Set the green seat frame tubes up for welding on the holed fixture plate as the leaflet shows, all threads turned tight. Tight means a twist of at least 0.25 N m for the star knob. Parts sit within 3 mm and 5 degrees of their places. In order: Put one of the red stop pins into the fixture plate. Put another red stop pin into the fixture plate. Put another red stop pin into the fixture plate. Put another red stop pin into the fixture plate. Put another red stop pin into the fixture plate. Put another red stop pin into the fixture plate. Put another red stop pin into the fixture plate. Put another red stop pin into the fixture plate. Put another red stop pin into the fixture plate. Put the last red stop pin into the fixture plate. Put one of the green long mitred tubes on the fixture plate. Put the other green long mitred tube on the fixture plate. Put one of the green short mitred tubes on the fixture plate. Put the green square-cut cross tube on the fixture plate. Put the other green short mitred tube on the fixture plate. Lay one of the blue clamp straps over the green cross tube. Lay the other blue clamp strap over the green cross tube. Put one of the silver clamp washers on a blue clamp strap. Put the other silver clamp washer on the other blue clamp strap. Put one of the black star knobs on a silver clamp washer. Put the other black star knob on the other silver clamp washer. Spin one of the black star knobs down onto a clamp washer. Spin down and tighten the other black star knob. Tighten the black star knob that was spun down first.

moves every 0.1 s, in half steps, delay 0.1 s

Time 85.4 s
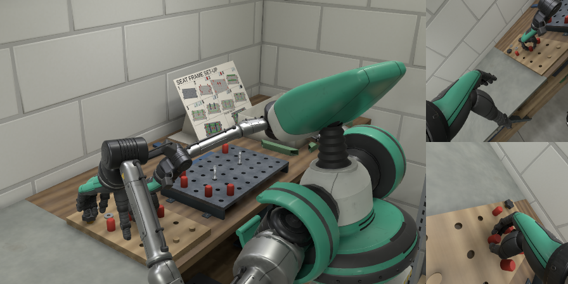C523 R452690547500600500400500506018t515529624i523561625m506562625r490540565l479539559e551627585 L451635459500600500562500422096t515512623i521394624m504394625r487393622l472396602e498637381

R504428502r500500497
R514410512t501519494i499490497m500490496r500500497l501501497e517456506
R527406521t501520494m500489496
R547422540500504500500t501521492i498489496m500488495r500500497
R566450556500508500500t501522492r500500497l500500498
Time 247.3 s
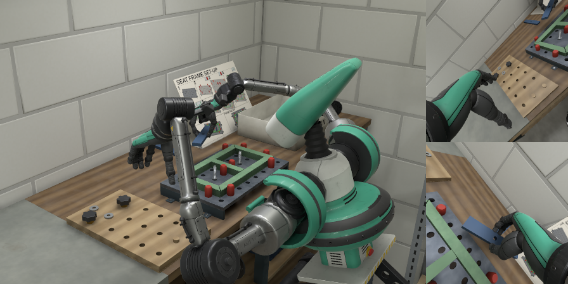C523 R492667652496600501403496522026t515527624i524568625m507569624r490543556l478542551e600637666 L468635515500600500564500423096t515512623i521394624m504394625r487393622l472396602e500654450

R514498452498462501500
R514496452500462500500
R514498452499462498500e498504501
R514496452500462500500e496502500
R514496452500462500500e494504501
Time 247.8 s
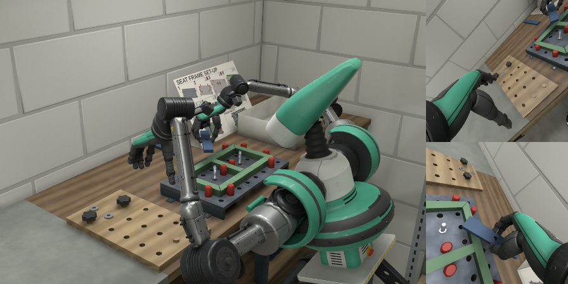C523 R496667639496600499401496487026t515527624i524568625m507569624r490543556l478542551e600640667 L468635515500600500564500423096t515512623i521394624m504394625r487393622l472396602e500654449

R514498452500462500500e489508500
R512496453500462500500e487508499
R514496452499462498500e487506499
R514496452499462498500e484506498
R511498460500462500500e477510497
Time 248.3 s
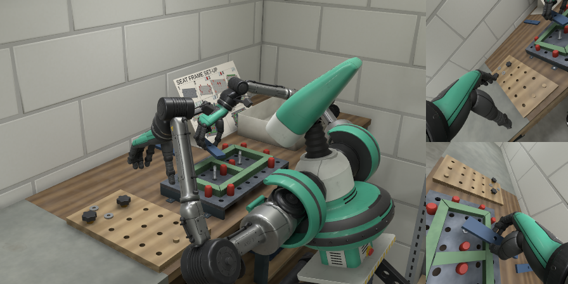C523 R499667626497600498412496453026t515527624i524568625m507569624r490543556l478542551e597641667 L468635515500600500564500423096t515512623i521394624m504394625r487393622l472396602e500654449

R508496468498460501500e479506496
R508498474498462501500e479508496
R508500474500464500500e476510495
R510508467499472498500e479512496
R511514460500482500500e486508497
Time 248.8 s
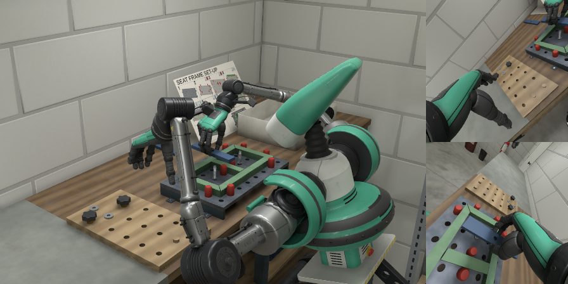C523 R501667617497600497434496425026t515527624i524568625m507569624r490543556l478542551e591644666 L468635515500600500564500423096t515512623i521394624m504394625r487393622l472396602e500654449

R512524467e496506500
R506522480500498500500
R503514492
hold
R500498500
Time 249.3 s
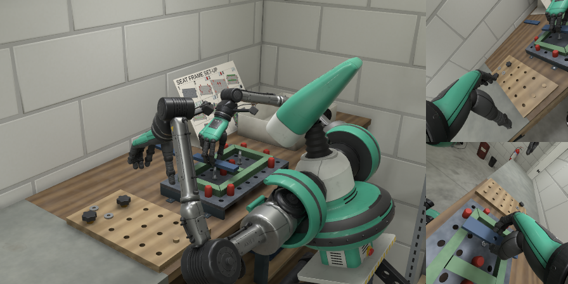C523 R503673610498600497441496419026t515527624i524568625m507569624r490543556l478542551e590646666 L468635515500600500564500423096t515512623i521394624m504394625r487393622l472396602e501654449

hold
R502498499
hold
hold
hold
R500496500500502500500
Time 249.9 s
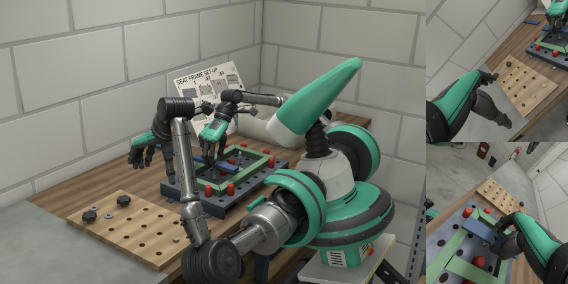C523 R503674610498600497441496419026t515527624i524568625m507569624r490543556l478542551e590646666 L468635515500600500564500423096t515512623i521394624m504394625r487393622l472396602e501654449

R501500502500504500500
R503504501500504500500
R503506501
R502506499502502499500
R500508500
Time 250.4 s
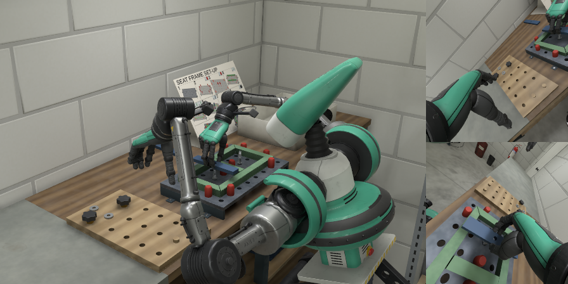C523 R503675610498600497439496421026t515527624i524568625m507569624r490543556l478542551e591647666 L468635515500600500564500423096t515512623i521394624m504394625r487393622l472396602e501654449

R500508500500500500500
R502508499
R502506499
R502506499
R502508499
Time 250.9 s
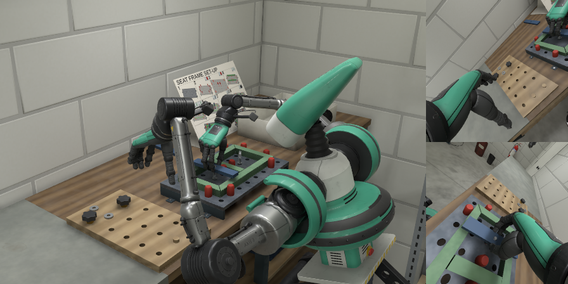C523 R503678610498600497439496421026t515527624i524568625m507569624r490543556l478542551e591648667 L468635515500600500564500423096t515512623i521394624m504394625r487393622l472396602e501654449

R500508500
R500506500
R500506500
R502504499
R502500499
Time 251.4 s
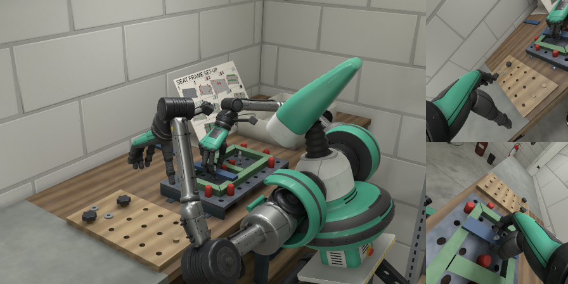C523 R503681610498600497439496421026t515527624i524568625m507569624r490543556l478542551e591649667 L468635515500600500564500423096t515512623i521394624m504394625r487393622l472396602e501654449

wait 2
R500502500t501514496i499492498m500493498
R500500500t499500500i500499500m500499500
Rt500499500i500501500m500501500
R500496500t500499500i500502500m500502500
R502482499t500499500i500503500m500502500
R501466502t500498500i500503500m500503500e501480497
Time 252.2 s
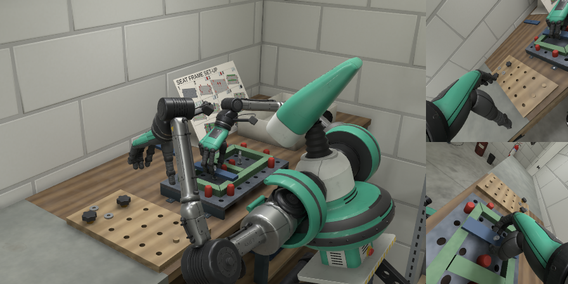C523 R503681610498600497439496421031t515524624i524570625m507570625r490543556l478542551e591650667 L468635515500600500564500423096t515512623i521394624m504394625r487393622l472396602e501654449

R495450513501500502500t500491500i500507500m500507500r500499504l501498502
R486446528504500505500t500492500i500505500m500506500l500499503
R472464556508502508500r500498507l501498505
R461486580508502509500i500501500l500499503
R456498594509502511500r500500504e493502499
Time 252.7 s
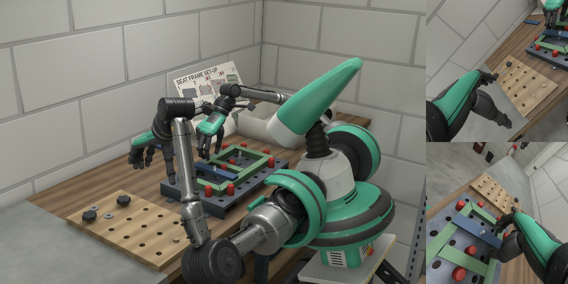C523 R498670619494600501438497422045t515517624i524576625m507577625r490541561l478540555e590645666 L468635515500600500564500423096t515512623i521394624m504394625r487393622l472396602e501654449

R454500594511504510500r500500502l501499503e495500498
R455498592511504510500r500500502l501499503e489500496
R454498590511502510500e484502494
R455500592512502512500r500500502l500500502e482500493
R456500594512504512500
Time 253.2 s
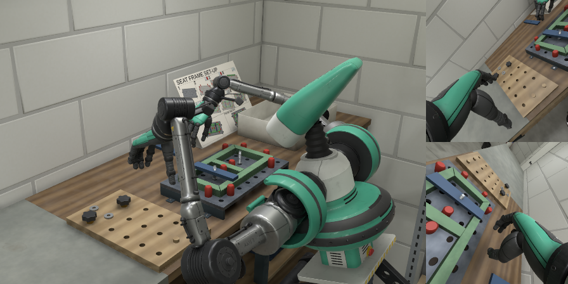C523 R486670646485598510436498423046t515516624i524577625m507577625r490541565l479539559e587646665 L468635515500600500564500423096t515512623i521394624m504394625r487393622l472396602e500654449

R455498592512504512500
R454502590511504510500r500499500
R454512588512504512500
R457528582512502512500
R470556561508502509500
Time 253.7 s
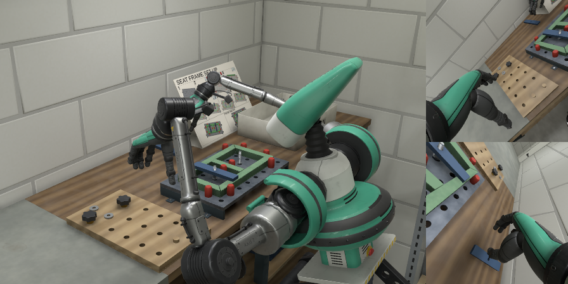C523 R474672671476595521434500425046t515516624i524577625m507577625r490540566l479539560e578647662 L468635515500600500564500423096t515512623i521394624m504394625r487393622l472396602e501654449

R482580534e495532502
R491582515e505530507
R497566503
R502542499
R502524499
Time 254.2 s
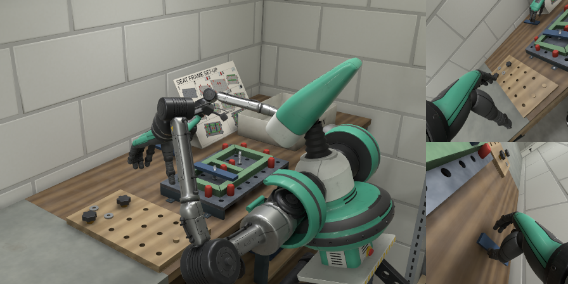C523 R471691678473593524433500425046t515516624i524577625m507577625r490540566l479539560e576655662 L468635515500600500564500423096t515512623i521394624m504394625r487393622l472396602e500654450

R501510497
R499504498
R500502500
R500502500
hold
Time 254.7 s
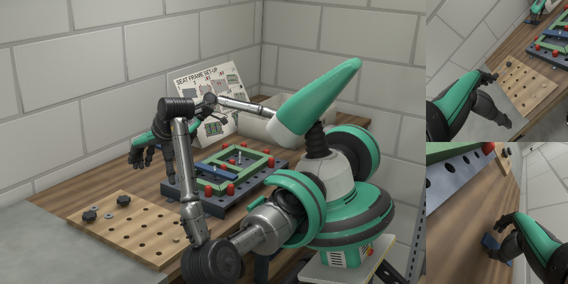C523 R471694678473593524433500425046t515516624i524577625m507577625r490540566l479539560e576656662 L468635515500600500564500423096t515512623i521394624m504394625r487393622l472396602e500654449

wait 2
R503500501
R503504503500502500500
R503508503
R503510501
R500510500
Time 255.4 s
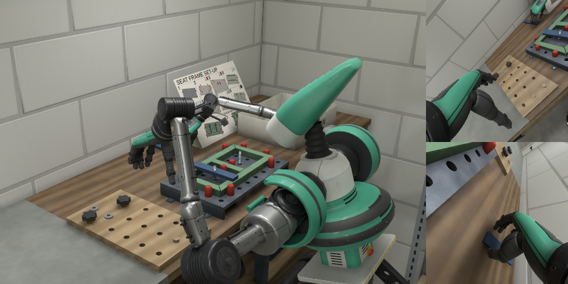C523 R471695679473593524433500426046t515516624i524577625m507577625r490540566l479539560e577657662 L468635515500600500564500423096t515512623i521394624m504394625r487393622l472396602e500654449

R500510500
R500510500
R500510500
R500510500
R500510500
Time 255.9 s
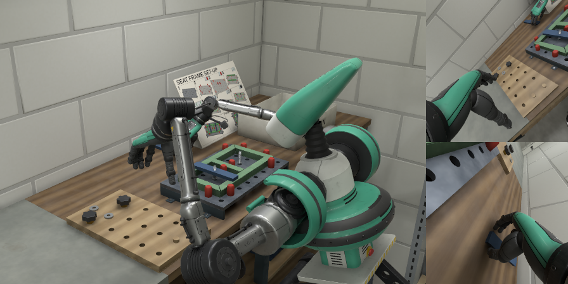C523 R471698679473593524433500426046t515516624i524577625m507577625r490540566l479539560e577658662 L468635515500600500564500423096t515512623i521394624m504394625r487393622l472396602e500654449

R500510500
R503512501
R501498502
R501498502i500502501
hold
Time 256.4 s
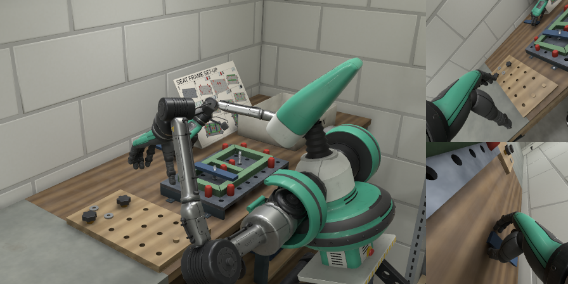C523 R471699679473593524433500426046t515516624i524577625m507577625r490540566l479539560e577659662 L468635515500600500564500423096t515512623i521394624m504394625r487393622l472396602e500654449

hold
hold
hold
Rt500505500i500494499m499496500
Rt500511500i500489499m499490500
Rt500512500i500488500m500489500
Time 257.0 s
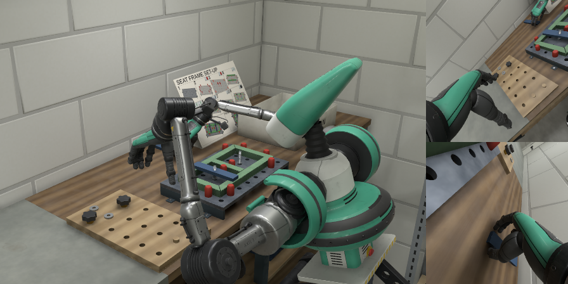C523 R471699679473593524433500426045t515517624i523577626m507577625r490540566l479539560e577659663 L468635515500600500564500423096t515512623i521394624m504394625r487393622l472396602e500654449

Rt500507500i500493500
Rt501505499i500498500m500499500r500500499l500500499
Rt502517495i499494498m499496498r500500497l500500498
R500502500t503527490i499488496m499491495l501500497
Rm499490496r500500497
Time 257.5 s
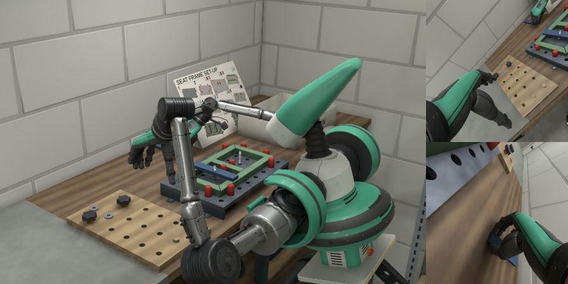C523 R471699679473593524433500426027t515526624i523569625m506567624r490540564l479539558e577659663 L468635515500600500564500423096t515512623i521394624m504394625r487393622l472396602e500654449

Rt502524492i498485496m500489497r500500497l501501497
Rt502526491i498483495m500488496r500500497
R500504500r500500497l500500498
Rm500489496r500500497l500500498
Rl500500498
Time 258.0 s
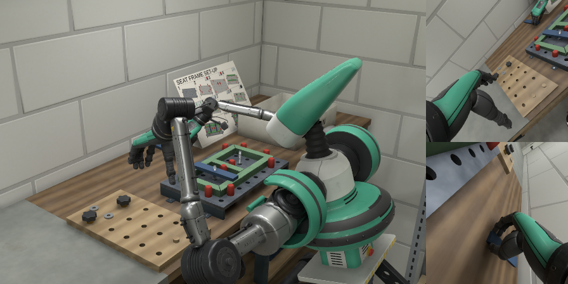C523 R471699679473593524433500426025t515527624i524568625m506566624r490540560l479540555e577659663 L468635515500600500564500423096t515512623i521394624m504394625r487393622l472396602e500654449

hold
Rr500501498l500501498
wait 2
R504504489496508495500r499501499l500501499
R511504480492516492500
R514504472489520490500
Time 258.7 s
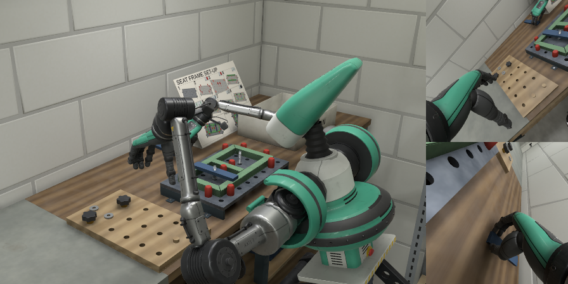C523 R472699678475594524429499429025t514527624i524567625m506566624r490541557l478541551e578659663 L468635515500600500564500423096t515512623i521394624m504394625r487393622l472396602e500654449

R513504470488522488500r500502499
R512506473488524488500t507524492i498487496m500488496
R513508475486526489500t508525491
R514508472486526489500
R516510471486526489500
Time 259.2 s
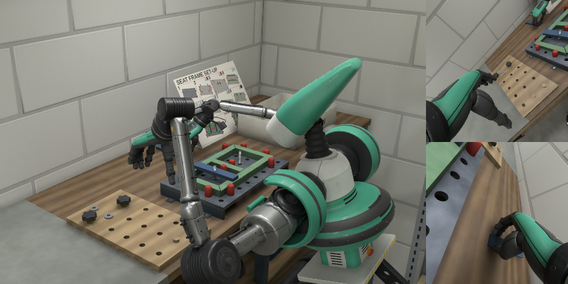C523 R475698671488598518416499446017t507531623i523562624m507565624r490543556l478541551e582657664 L468635515500600500564500423096t515512623i521394624m504394625r487393622l472396602e500654449

R515510474485526491500
R514512477485526491500e513492505
R513512475483526492500
R517514473483526492500
R517516473486524493500
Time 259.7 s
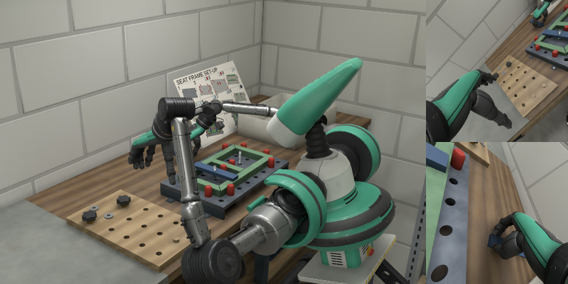C523 R478697664496600506405498468016t508532623i523559623m507565624r490543556l478541551e585655666 L468635515500600500564500423096t515512623i521394624m504394625r487393622l472396602e500654449

R514516477488520492500
R511518484
R506518493496504495500
R505518496
hold
